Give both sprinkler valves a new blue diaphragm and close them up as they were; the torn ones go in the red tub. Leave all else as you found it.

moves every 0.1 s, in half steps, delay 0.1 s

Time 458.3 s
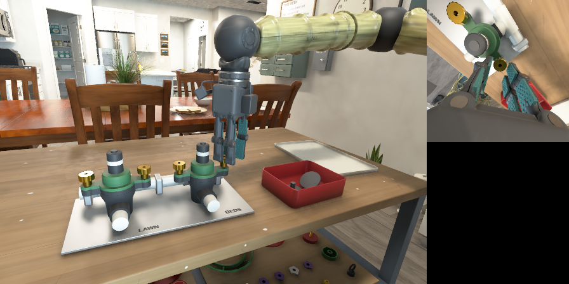C518 R511545375500600500548500588031e616473429

R503500513500400500500e506518505
R500500510500400500500e508518506
R497500510500400500500e506516505
R496500512500402500500e505514504
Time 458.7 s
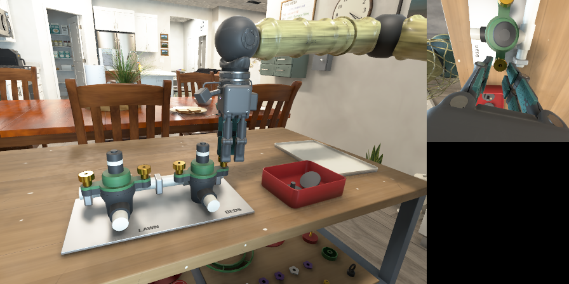C518 R511545377500600500475500597031e618477431

R494500511500402500500e500516503
R492500507500400500500e494516501
R491500505500400500500
R489500504500400500500
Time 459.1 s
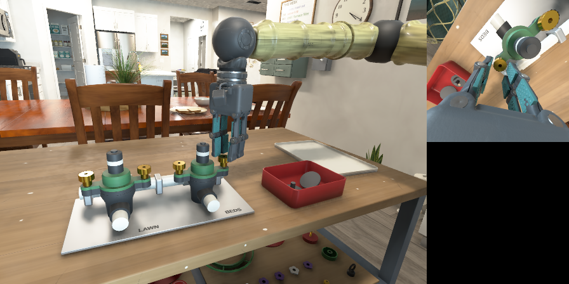C518 R510545379500600500416500555031e617480431

R487500503500398500500
R487500500500396500500e488516498
R487502497500396500500e490522500
R488504496500398500488
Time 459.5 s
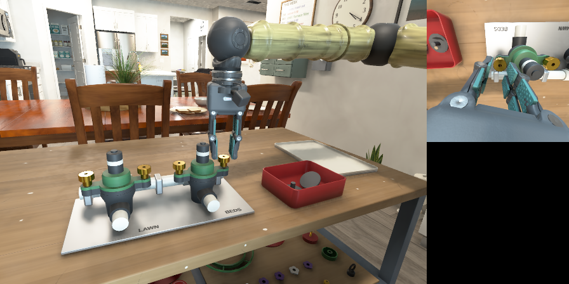C518 R507545380500600500402500482031e616482431

R491502498500428500500
R497500497500466500500
hold
hold
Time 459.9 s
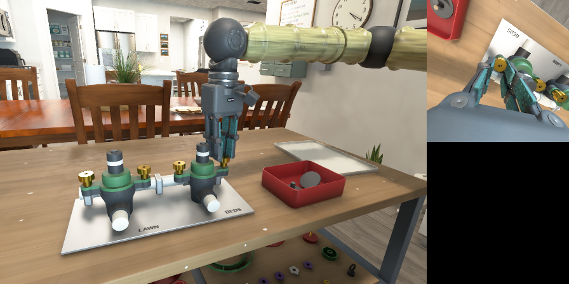C518 R506545379501600500419500442023e614484430

R504500501500544500500
R510500503500586500500e515492504
R512500502500602500500e515492504
R513500500500604500500e509494502
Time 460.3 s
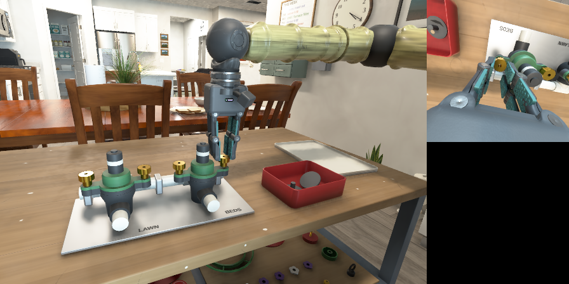C518 R507545380500600500402500479023e615483431

R513500497500602500500e507490501
R512500494500600500500e506486499
R511500493500600500500e506486499
R509500492498600499500e501490498
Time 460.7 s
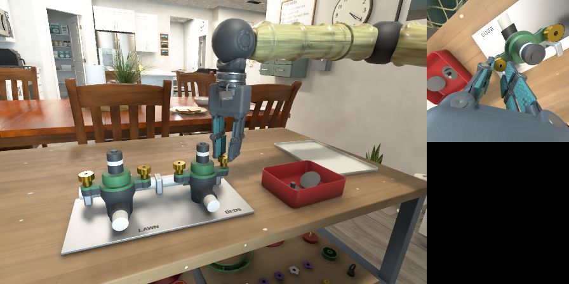C518 R509545380499600500415499552023e617481431

R507500488498600499500e501486498
R504500488500600500500e500482497
R503500487500600500500e495486496
R501500486498600499500e497488497
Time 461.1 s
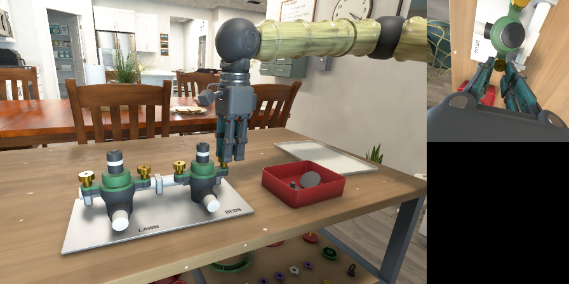C518 R511546377499600500473499596023e618477431

R499500486498600499500e491488495
R497500487498600499500e489486494
R494500488500600500500e488484493
R492500488500602500500e486482491
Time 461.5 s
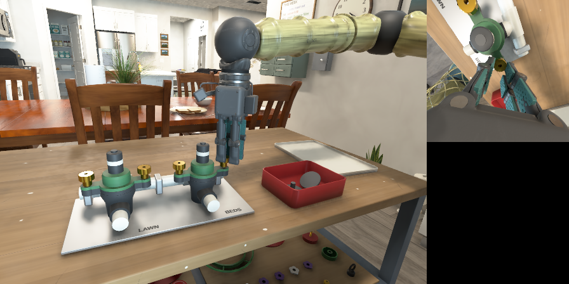C518 R511546375500600500546500589023e617474430

R490500490500604500500e486482491
R488500493500604500500e486482491
R489500494499592502510e491484492
R493500497500556500508e495490496
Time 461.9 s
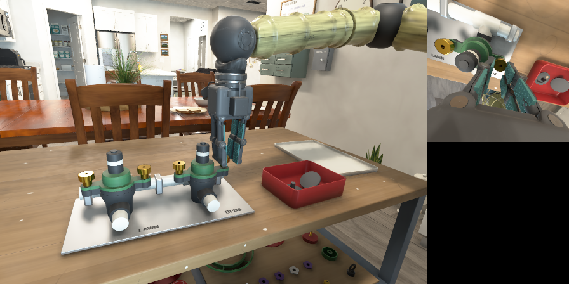C518 R509546373500600500594500533024e614470428

R498498499500508500500
R506496502500454500500
R510496503500414500500
R511498506500398500500e511522509
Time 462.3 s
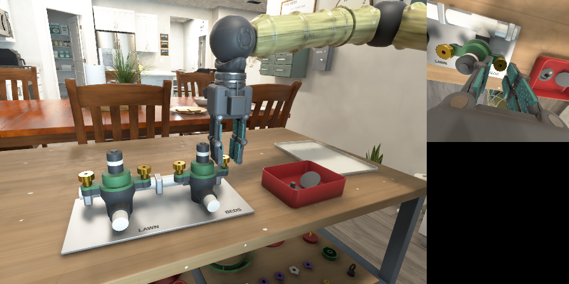C518 R509545373500600500591500540031e614469428

R508500509500396500500e512526510
R507500511499396502500e514522509
R507498511499398502500e511518506
R504500511500400500500e506520505
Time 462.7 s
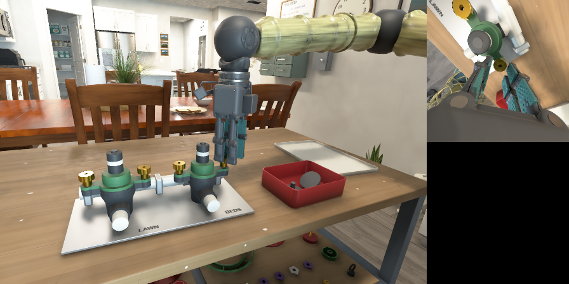C518 R511545375500600500537500593031e616474430

R500502513500402500500
R497500513500402500500
R497498510500400500500
R495500509500400500500e500516503
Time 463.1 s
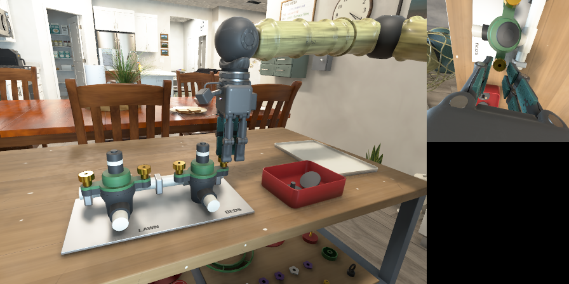C518 R511545378500600500465500594031e618477431

R492500509500400500500e496522502
R491500508500402500500e494518501
R489498504500402500500e493512499
R489500501502398501500e493512499
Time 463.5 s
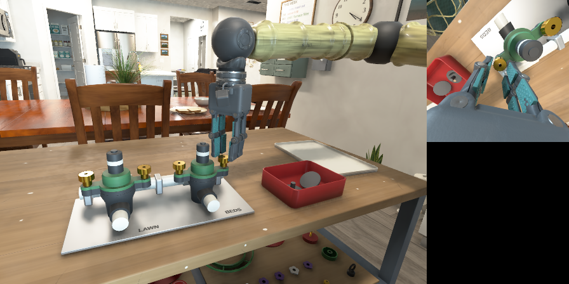C518 R509545380500600500411500545031e617481431

R487502500500396500500e493510499
R487502500500398500500e487512497
R487502497500398500500e487512497
R491502495500414500488e493512499
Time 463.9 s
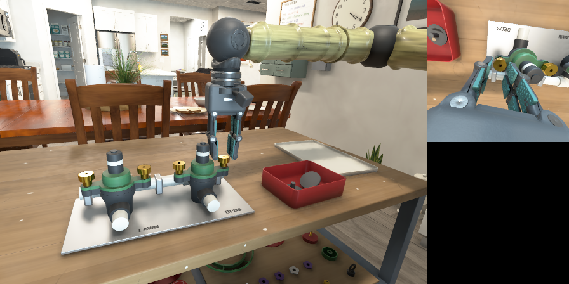C518 R507545380500600500404500471031e615483431

R495502496500452500500e496504499
R500500500500502500500
R506500502500556500500
R510500503500592500500e515492504
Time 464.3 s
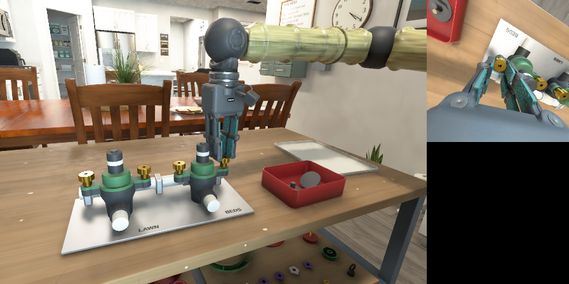C518 R506545379500600500413500451024e614484430

R512500502500604500500e515492504
R513500500501604498500e509492502
R513500497501602498500e507488501
R512500494501600498500e507486501
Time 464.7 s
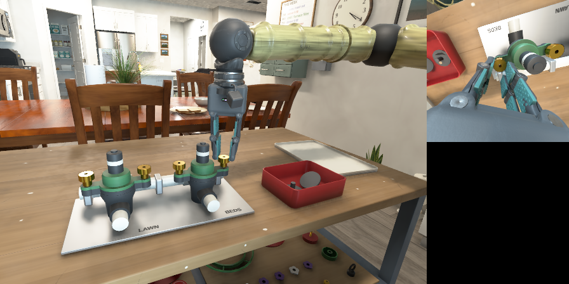C518 R508545380500600500403500525024e616482431

R511500493500600500500e507486501
R509500492498600499500e501488498
R508500491498600499500e501488498
R504500488500598500500e501486498
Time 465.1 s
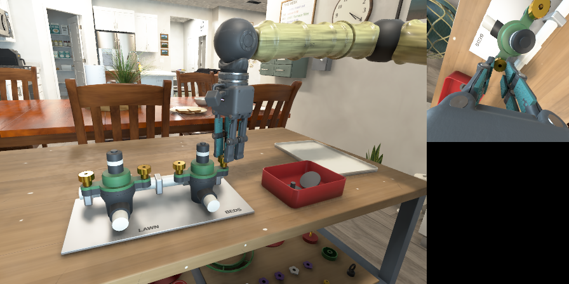C518 R511546378500600500446500584023e618479431

R503500487500598500500e495486496
R500500487498600499500e495484496
R499500486498600499500e489486494
R497500487500600500500e489488494
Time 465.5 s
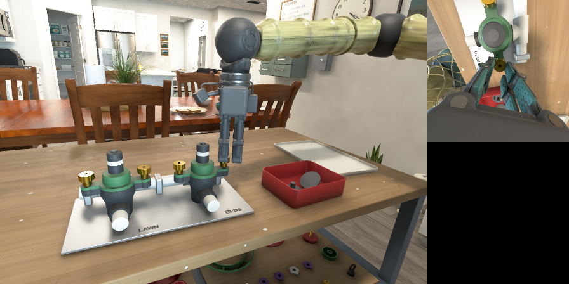C518 R511546376500600500517500599023e617476430

R494500488500602500500
R492500488500604500500
R489500491500604500500e488482493
R488500493500604500510e488486493
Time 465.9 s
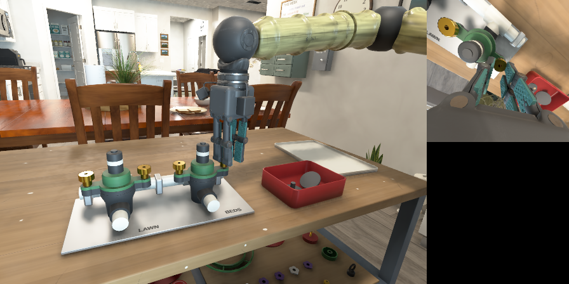C518 R510546374500600500580500559023e615472429

R491500495500578500508
R495500496500540500500
R501498498500486500500
R507496503500434500500
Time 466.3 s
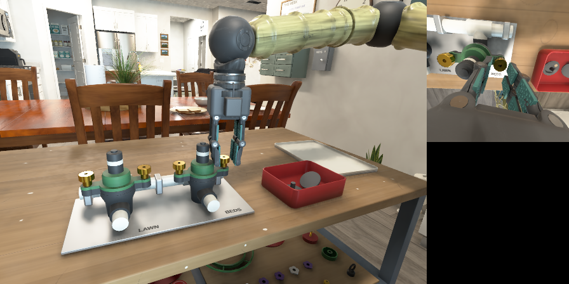C518 R508546373500600500598500519031e613470428

R511496506500404500500e517520511
R509498508500396500500e517522511
R508500509500398500500e515520510
R505498509500398500500e514518509
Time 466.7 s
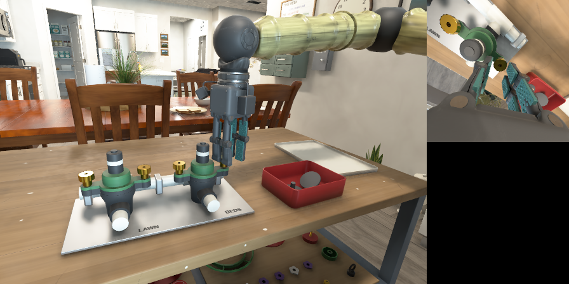C518 R510545374500600500563500577031e615473429

R505500509498400499500e506518505
R503502513498400499500e506518505
R500500513500400500500e505516504
R498498512502400501500e505516504
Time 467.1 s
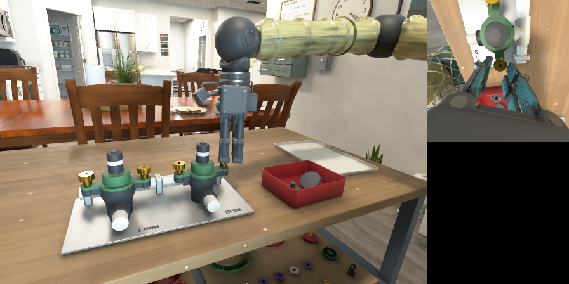C518 R511545377500600500494500600031e617477431

R495500509500400500500e500518503
R492500509500402500500
R491500508500400500500
R491500505500400500500
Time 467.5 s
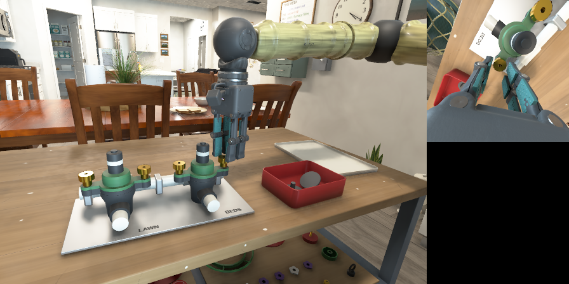C518 R510545379500600500428500569031e618480431

R489500504500400500500e494516501
R487500503500400500500e494516501
R489500501500398500500e488518498
R487502497500396500500
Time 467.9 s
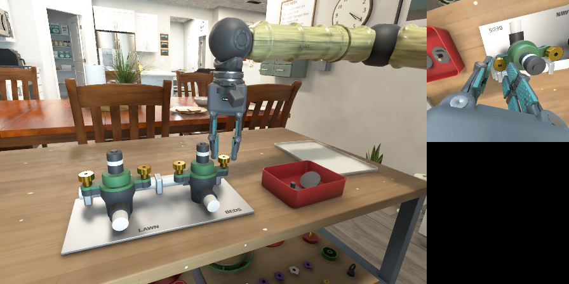C518 R508545380500600500400500501031e616482431

R488502496500398500488
R493502497500428500500
R497500497500466500500
hold
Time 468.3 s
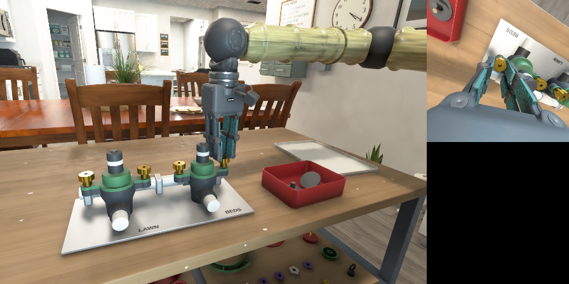C518 R506545379500600500417500444024e614484430

R500500500500498500500
hold
hold
R504500501500544500500e506502502
R509500505500586500500
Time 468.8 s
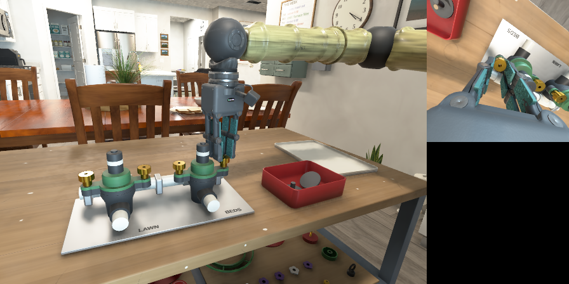C518 R506545379500600500419500442024e614484430

R512500502500602500500
R513500500500604500500e513490503
R513500497501602498500e509492502
R511500496501600498500e509490502
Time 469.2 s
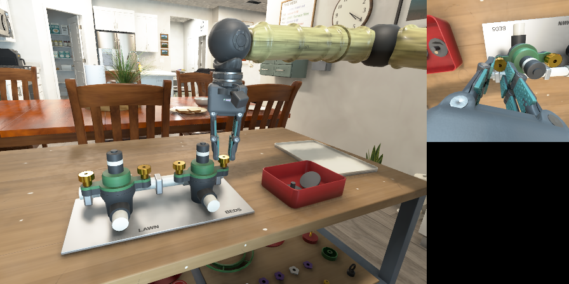C518 R508545380500600500400500508023e616483431

R511500493500600500500e507488501
R509500492500600500500e507488501
R508500491500600500500e501486498
R506500489500600500500e501486498
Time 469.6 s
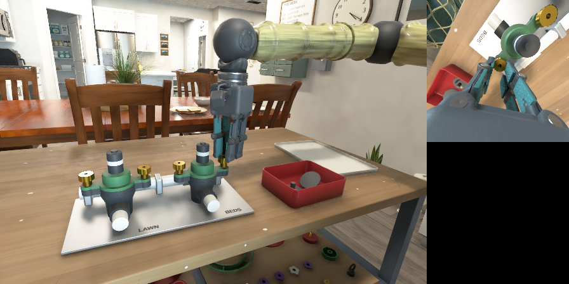C518 R510545379500600500433500574023e618480431

R503500487500600500500e495486496
R501500486498600499500e495486496
R499500486498600499500e495484496
R497500487500598500500e489486494
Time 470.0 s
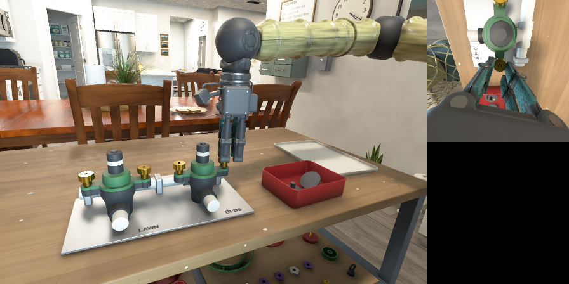C518 R511545376500600500501500600023e617477431

R494500488500600500500e489486494
R493500489500602500500e488484493
R490500490500604500500e488484493
R489500491500604500500
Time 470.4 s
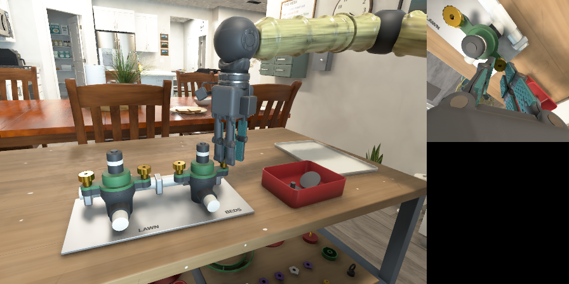C518 R510546374500600500569500573023e615474429

R489500494500592500510
R493500497500556500508
R498500499500508500500
R506498502500452500500e508514506
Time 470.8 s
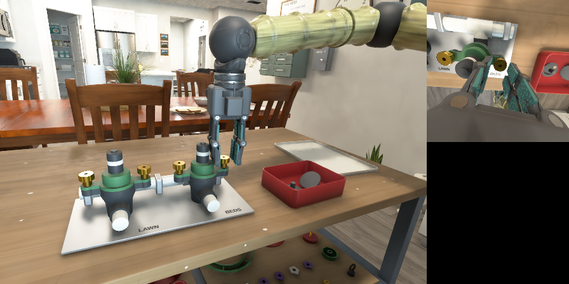C518 R508546373500600500598500518033e613470428

R510496503499414502500
R511498506500398500500
R509498508500396500500e512518507
R507498511500398500500e514520509
